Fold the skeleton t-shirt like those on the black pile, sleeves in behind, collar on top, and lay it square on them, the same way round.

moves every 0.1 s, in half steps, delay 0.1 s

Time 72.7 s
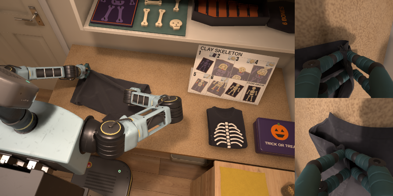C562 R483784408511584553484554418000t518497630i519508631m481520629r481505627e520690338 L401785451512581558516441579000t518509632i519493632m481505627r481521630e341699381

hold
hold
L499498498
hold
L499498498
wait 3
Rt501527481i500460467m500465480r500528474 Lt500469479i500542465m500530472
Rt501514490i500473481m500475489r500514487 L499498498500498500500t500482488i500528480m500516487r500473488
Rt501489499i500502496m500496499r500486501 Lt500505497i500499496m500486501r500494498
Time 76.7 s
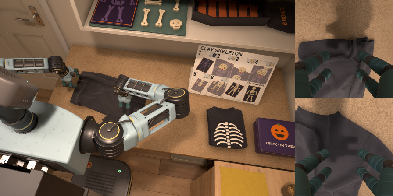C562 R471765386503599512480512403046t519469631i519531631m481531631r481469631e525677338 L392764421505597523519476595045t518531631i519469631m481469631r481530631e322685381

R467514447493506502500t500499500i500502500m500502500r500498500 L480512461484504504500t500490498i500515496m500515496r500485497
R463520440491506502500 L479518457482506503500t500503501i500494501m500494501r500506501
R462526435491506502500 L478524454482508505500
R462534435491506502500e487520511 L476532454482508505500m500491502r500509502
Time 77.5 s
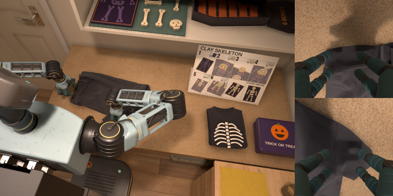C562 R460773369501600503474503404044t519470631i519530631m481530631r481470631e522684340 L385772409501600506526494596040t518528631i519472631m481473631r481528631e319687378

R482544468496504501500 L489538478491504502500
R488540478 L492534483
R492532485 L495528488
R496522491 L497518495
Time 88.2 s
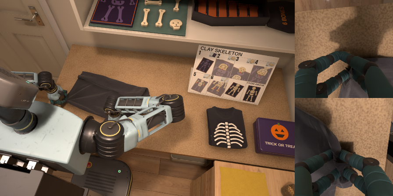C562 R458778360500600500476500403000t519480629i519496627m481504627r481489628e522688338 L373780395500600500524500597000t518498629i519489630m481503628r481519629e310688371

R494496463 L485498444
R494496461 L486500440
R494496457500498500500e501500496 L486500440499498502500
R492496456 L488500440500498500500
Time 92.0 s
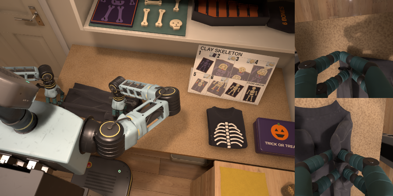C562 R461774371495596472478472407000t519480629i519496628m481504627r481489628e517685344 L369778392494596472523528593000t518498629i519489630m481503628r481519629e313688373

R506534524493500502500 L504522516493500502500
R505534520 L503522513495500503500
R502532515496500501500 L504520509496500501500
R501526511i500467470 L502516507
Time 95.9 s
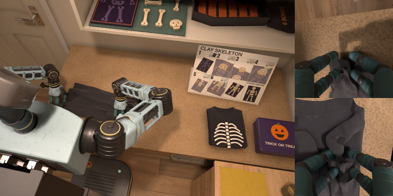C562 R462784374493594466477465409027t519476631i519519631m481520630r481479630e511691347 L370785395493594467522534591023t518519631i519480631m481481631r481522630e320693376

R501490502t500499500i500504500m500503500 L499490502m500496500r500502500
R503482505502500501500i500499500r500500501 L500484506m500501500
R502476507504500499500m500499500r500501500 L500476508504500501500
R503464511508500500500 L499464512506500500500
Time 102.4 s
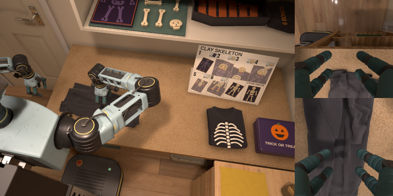C562 R440761389498600492483491402043t519470631i519529631m481529631r481471631e498678351 L348763404498600492517508598042t518529631i519471631m481471631r481529631e286680373

R474494534503470503500 L518492486503472503500
R472494534503470503500 L520492487503470503500
R469496535504468501500 L523492486504468501500
R467494534504466501500 L525492486502466501500
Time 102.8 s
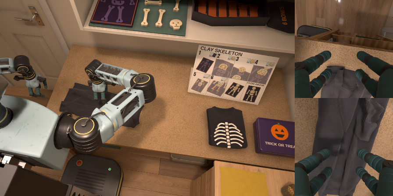C562 R436760395498600493499493400044t519470631i519530631m481530631r481470631e494679355 L351762402498600493501507600043t518530631i519471631m481470631r481529631e287681374

R463494535504466501500 L527492485502466501500
R461494537503464503500 L528492483502464501500
R457494536503464503500 L530492483503464503500
R452494536503462503500 L532492482503462503500
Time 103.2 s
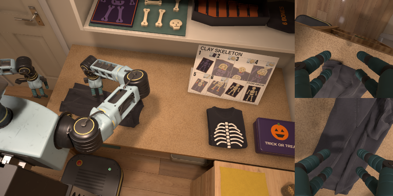C562 R431760401499600494519494402044t519470631i519530631m481530631r481470631e488679360 L355761400499600494481506598043t518530631i519471631m481470631r481530631e288682375

R448494537504460501500 L535492481504460501500
R441494539504458501500 L539490480502458501500
R437494540506458502500 L541490478502458501500
R433492539506458502500 L543490479502458501500
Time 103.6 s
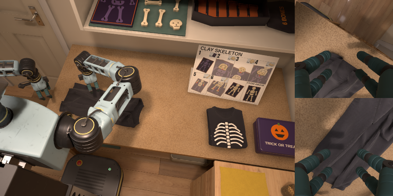C562 R422759408499600495540496409044t519470631i519530631m481530631r481470631e479679365 L360759397499600496460503591043t518530631i519471631m481470631r481530631e291683376

R431492539506458502500 L546492478504456501500
R430494536504456501500 L546492478504456501500e530512519
R433494533504458501500 L543494479504458501500e530510519
R438496528504458501500 L540494482502460501500
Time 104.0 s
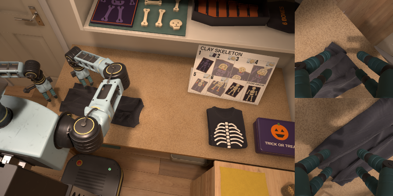C562 R411758415500600497561497421044t519470631i519530631m481530631r481470631e467680369 L367758394499600497439502579043t518530631i519471631m481470631r481530631e295686379

R444496522504460501500 L536496483502460501500
R451498517504462501500 L531498486502462501500
R456498515504464501500 L530498488502464499500
R461498512504466501500 L527498491502464499500
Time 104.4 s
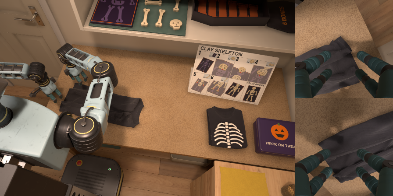C562 R401758420500600498578498437044t519470631i519530631m481530631r481470631e455681370 L373758392499600498422500563043t518530631i519471631m481470631r481530631e300688381

R464498511504466501500 L526498491501466498500
R466498509502468501500 L521500491500468500500
R469498508502470501500 L521500491502470501500
R474498505502472501500 L519498493502472501500
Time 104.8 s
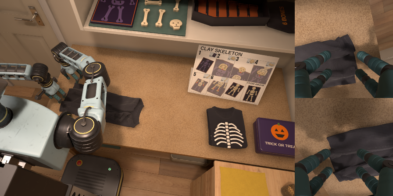C562 R394758422500600499589499455044t519470631i519530631m481530631r481470631e445681370 L377758390500600499411500545043t518530631i519471631m481470631r481530631e303690382

R476498504502472501500 L519498493502472501500
R479498502502474501500 L517498492500474500500
R483500501502476501500 L514500494500476500500
R490500499502484501500
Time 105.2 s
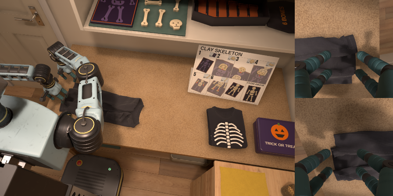C562 R390758423500600499595500468044t519470631i519530631m481530631r481470631e441681370 L380757390500600500405500532043t518530631i519471631m481470631r481530631e305692382

R494498498
hold
L502498499502498501500
hold
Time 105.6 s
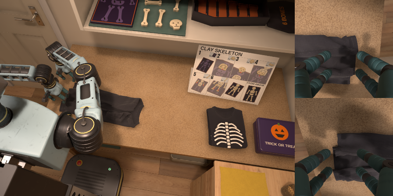C562 R389758424500600500597500475044t519470631i519530631m481530631r481470631e439682369 L381758389500600499403500526043t518530631i519471631m481470631r481530631e306692382

hold
L501498496500500500500
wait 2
R505498495
hold
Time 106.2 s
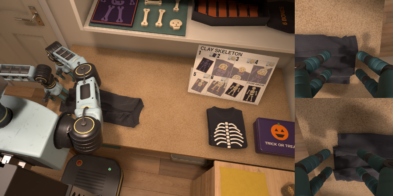C562 R389758424500600500597500475044t519470631i519530631m481530631r481470631e439682369 L381757389500600500403500525043t518530631i519471631m481470631r481530631e306692382

L502500499
hold
hold
hold
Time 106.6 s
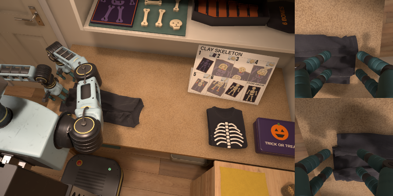C562 R389758424500600500597500475044t519470631i519530631m481530631r481470631e439681369 L381758389500600500403500525043t518530631i519471631m481470631r481530631e306693383

R501502496 L501502498
R501514496e494516498 L501514498e499512502
R501532496e494532498 L501532498e499528502
R502550499e492550498 L501550498e501544502
R502562499e490558497 L501562498e502554501
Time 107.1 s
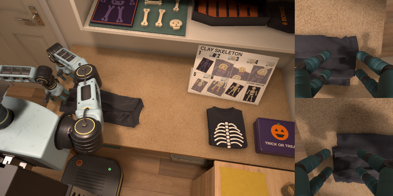C562 R389761424500600500597500475044t519470631i519530631m481530631r481470631e439683369 L381761389500600500403500525043t518530631i519471631m481470631r481530631e306694383

R502560499e494558498 L502560499e502556501
R503558497e496558499 L503558497e500558500
R501552496e498556499 L503552497e500556500
R501552496e496556499 L501554496e500556500
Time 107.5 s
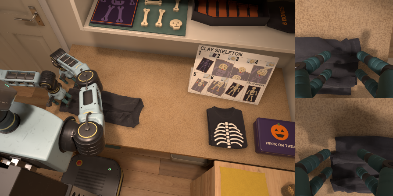C562 R389772424500600500597500475044t519470631i519530631m481530631r481470631e438695369 L381772389500600500403500525043t518530631i519471631m481470631r481530631e306705383

R501546496e500554500 L501548498e498552501
R503534497e503544503 L501536498e498544501
hold
hold
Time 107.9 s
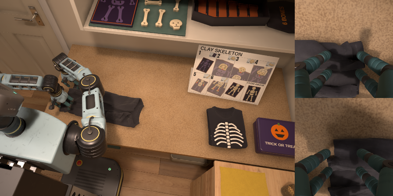C562 R389778424500600500597500475044t519470631i519530631m481530631r481470631e439701369 L381778389500600500403500525043t518530631i519471631m481470631r481530631e306712383

hold
R501500496
hold
hold
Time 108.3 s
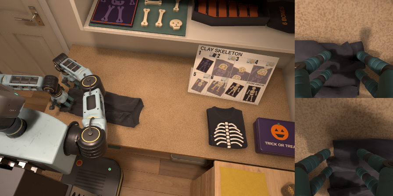C562 R389779424500600500597500475044t519470631i519530631m481530631r481470631e439702369 L381779389500600500403500525043t518530631i519471631m481470631r481530631e306713383

R501508496 L501508498
R501516496 L501516498
R504524495500498500500 L501524498
R504530495 L498530499
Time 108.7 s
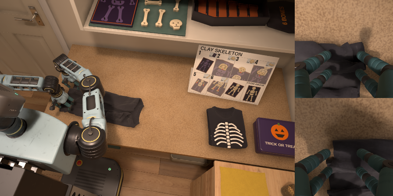C562 R389780424500600500597500475044t519470631i519530631m481530631r481470631e439703369 L381780389500600500403500525043t518530631i519471631m481470631r481530631e306714383

R504530495 L498530499
R502528494 L499526498501500498500
L501518498
hold
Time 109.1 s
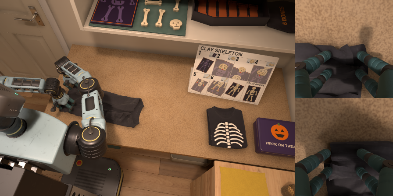C562 R389785423500600500597500475044t519470631i519530631m481530631r481470631e437706368 L380785390500600500403500525043t518530631i519471631m481470631r481530631e306715382

R503502497
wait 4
L501500498
R501502496 L501502498
Rr500499499 L501504498
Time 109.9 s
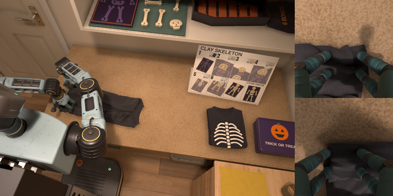C562 R389786423500600500597500475044t519470631i519530631m481530631r481470631e436706368 L381786390501600500403501525043t518530631i519471631m481470631r481530631e306716381

L501506498
R502502499 L501506498
Rr500499500 L501506498
R502502499 L501506498i500499500
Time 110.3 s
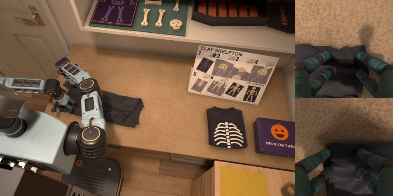C562 R389786423500600500597500475044t519470631i519530631m481530631r481470631e436706367 L380787390501600500403501525043t518530631i519471631m481470631r481529631e306716381

hold
R501502496
Lr500501501
hold
Lr500502501
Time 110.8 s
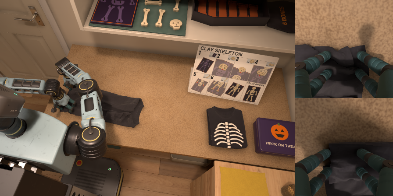C562 R389787423500600500597500475044t519470631i519530631m481530631r481470631e435707367 L380787390501600500403501525043t518530631i519471631m481470631r481529631e306716381

Li500498500
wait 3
Rt500505500i500495500m500495500r500504500 Lt500495500i500504500m500505500r500496500
R502502499 Lr500495500
R502504499t500505500r500504500 Lt500495500i500504500
Rt500505500i500496500m500495500r500504500 Lt500495500i500505500m500505500r500495500
Rt500505500i500496500r500504500 Lt500495500m500505500
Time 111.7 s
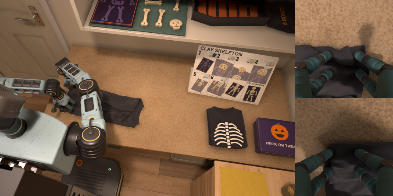C562 R390787423500600500597500475035t519474631i519526631m481528631r481473631e435707367 L380787390500600500403500525036t518525631i519473631m481473631r481529631e306716381

Rt500505500i500496500m500495500r500504500 L502506499t500495500i500505500m500505500r500495500
Rt500505500i500496500m500495500r500504500 Lt500495500i500505500m500505500r500499500
R500504500t500505500i500496500r500504500 L501504498t500495500m500505500
Rt500505500i500496500m500495500r500504500 Lt500495500i500505500m500506500r500499500
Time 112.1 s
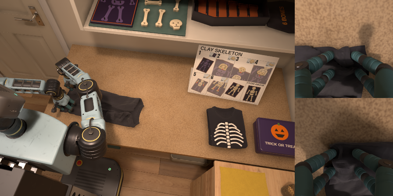C562 R390787423501600500597499476025t519481631i519522631m481527631r481477631e435707367 L381787390500600500403500525026t518519631i519476631m481476631r481529631e306716381

Rt500505500i500496500m500499500r500504500 Lt500495500i500505500r500499500
Rt500505500i500496500r500504500 Lt500495500i500505500m500506500
Rt500505500i500496500r500504500 Lt500495500i500505500m500507500
R501504498t500505500i500501500m500499500r500499500 L498506499t500495500i500506500m500507499
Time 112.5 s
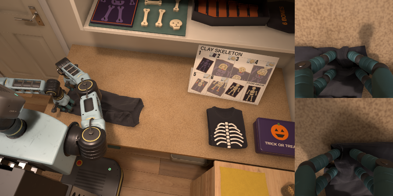C562 R390787423501600499597499476014t519487631i519517631m481528631r481481631e434707367 L381787389501600500403501525017t518513631i519480631m481479632r481530631e306716381

Rt500505500m500499500 Lt500494500i500506500m500508499
Rt500505500 L498506499t500494500i500506500m500503499
Rt500505500 Lt500494500i500507499r500499500
Rt500505500 Lt500493499i500508499m500501499
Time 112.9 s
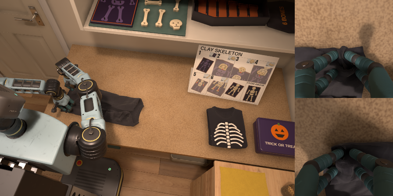C562 R390787423501600499597499476008t519493631i519517631m481528631r481481631e435707367 L381787389501600500403501525008t518507632i519483632m481482632r481530631e306716381

R501506498t500505500 Li500508499
Rt500507496i500488496m500487497r500512496 L501504498i500507499
R501504498t500517489i500471486m500469489r500529487 Lt500490495i500515493m500515495r500486497
Rt500525481i500460473m500456476r500540474 Lt500480487i500531481m500531484r500468488
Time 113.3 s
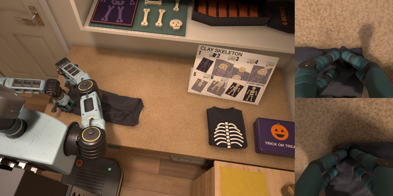C562 R390787423501600499597499476001t519499631i519516630m481527631r481482630e435707367 L381787389501600500403501525002t518503632i519486633m481482631r481530631e306716381

Rt500526480i500460472m500462477r500533477 Lt500471478i500543467m500541472r500455476
R501502498t500527480i500459471m500469480r500527480 L498504499t500470478i500544466m500532476
R501504498 Lm500528479r500468480
L498504499
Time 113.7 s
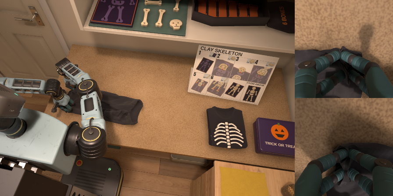C562 R390788423500600500597500475000t519499630i519514630m481512627r481496625e435707367 L381787389501600500403501525000t518501630i519487631m481497626r481514628e306716381

hold
L498506499
hold
R501504498
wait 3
R501506498
hold
R499504498
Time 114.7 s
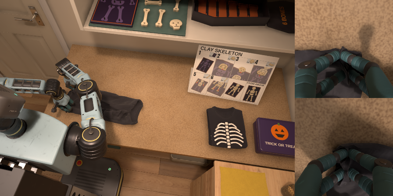C562 R390788423500600500597500476000t519499630i519514630m481512627r481496625e434707367 L381787389501600500403501525000t518500630i519487631m481497626r481514628e306716381

hold
hold
L498504499
R501506498
Lt500473480
R501504498 L499506498
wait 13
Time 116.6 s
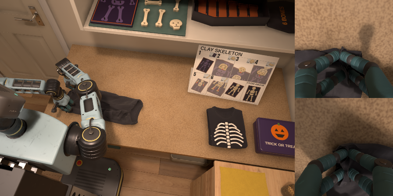C562 R390788423500600500597499476000t519499630i519514630m481512627r481496625e434707367 L381787389501600500403501525000t518499629i519487631m481497626r481514628e306716381

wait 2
R501498496 L500498500501500502500
R501490496501502502500 L501490498
R505478497 L503480497501502502500
R507468496 L506470493
R514458494499500502500 L512460493
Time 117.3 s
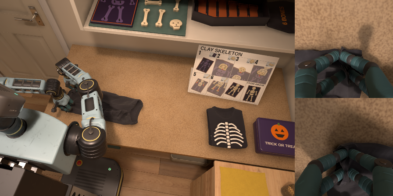C562 R389787423500600500597500475000t519499630i519514630m481512627r481496625e437707368 L381786390500600500403500525000t518499629i519487631m481497626r481514628e306716381

R519450491 L517452490499502502500i500544466
R526442491 L526444491500504500500
R534436491 L532440488
R543432487 L541436487
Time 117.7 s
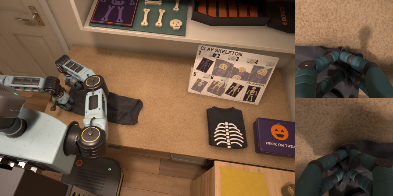C562 R392779423499600500597501475000t519499630i519514630m481512627r481496625e444702370 L383779388500600500404500526000t518499629i519487631m481497626r481515628e308714383

R550432485 L548436484500502500500
R552438484 L550440483499504502500
R552446484 L550448483
R548456484 L546458484
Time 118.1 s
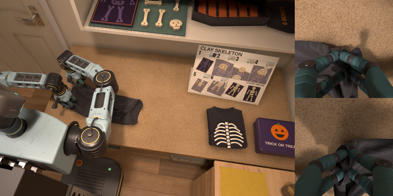C562 R399769421499600501597501475000t519499630i519514630m481512627r481496625e456696371 L390769386500600500404500528000t518499629i519487631m481497626r481515628e314713387

R543464487 L541466487500502500500
R535474487 L535472487
R528480489 L528480489500502500500
R519488493 L519486493
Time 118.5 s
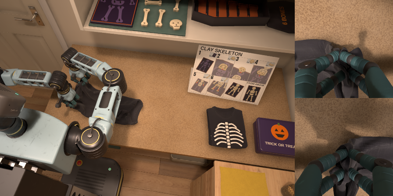C562 R406762419499600500597501475000t519499630i519514630m481512627r481496625e465693371 L397762384499600500404499529000t518499629i519487631m481497626r481515628e321712389

hold
hold
hold
hold
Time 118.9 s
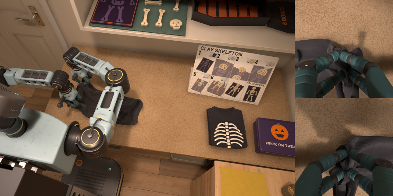C562 R408761418499600500597501475000t519499630i519514630m481512627r481496625e467692370 L399761384499600500405499530000t518499629i519487631m481497626r481515628e324711390

hold
hold
hold
R499500498
hold
hold
hold
R501498498
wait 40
B500496500
B500484500
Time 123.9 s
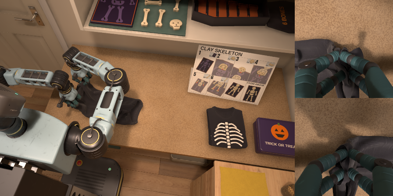C562 R408761418499600500597501475000t519499630i519514630m481512627r481496625e467692370 L399761384499600500405499530000t518499629i519487631m481497626r481515628e324711390

L503500497 B500469500
B500457501
B500448501
B500445500
